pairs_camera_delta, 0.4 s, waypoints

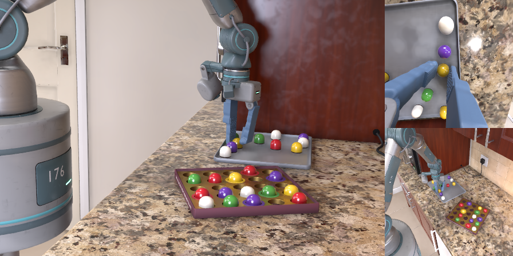R 101 27 1354, -4 97 23, -82 -16 55, 26. Camera 361, 2 -97 -23

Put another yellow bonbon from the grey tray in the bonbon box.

position x=+0 y=+0 z=+1 rotation rx=+0.0 ry=+0.0 rz=+0.1 grip=-3
